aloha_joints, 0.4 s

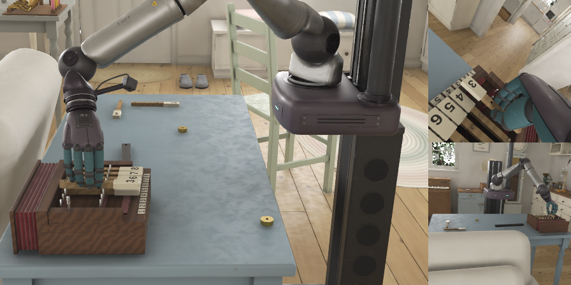R joints -38 60 -25 68 -110 -67 68, 550 359 899, -2 5 -100, -20 98 5, 7, tips 15 36 124, 20 59 125, 4 57 125, -12 53 122, -28 55 110. Torso joints 694. Base. Camera 374 1519 1431, -5 -93 -36, -100 4 2
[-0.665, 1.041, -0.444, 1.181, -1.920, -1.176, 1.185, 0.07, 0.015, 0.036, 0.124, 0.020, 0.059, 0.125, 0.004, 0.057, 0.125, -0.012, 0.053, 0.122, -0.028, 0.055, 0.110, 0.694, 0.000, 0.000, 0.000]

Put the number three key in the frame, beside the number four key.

[-0.664, 1.061, -0.443, 1.169, -1.919, -1.172, 1.182, 0.00, 0.015, 0.052, 0.119, 0.020, 0.048, 0.122, 0.004, 0.053, 0.123, -0.012, 0.051, 0.121, -0.028, 0.055, 0.110, 0.694, 0.000, 0.000, 0.000]
